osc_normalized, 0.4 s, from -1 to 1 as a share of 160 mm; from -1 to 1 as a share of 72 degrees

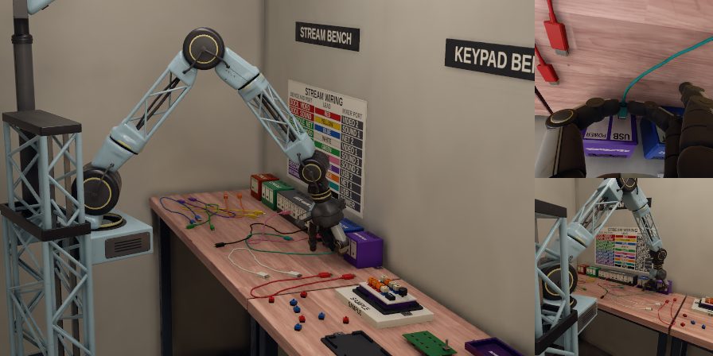R 668 -343 40, 29 -6 -96, 20 98 0, 9, tips 0 -18 158, 30 99 175, 0 14 160, -30 95 176. Base. Camera -899 -2158 818, 57 79 -23, 81 -58 1

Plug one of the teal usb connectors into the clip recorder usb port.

[0.027, -0.005, -0.003, 0.000, 0.000, 0.000, 1.00, 0.000, 0.000, 0.000, 0.000, 0.000, 0.000, 0.000, 0.000, 0.000, 0.000, 0.000, 0.000, 0.000, 0.000, 0.000]
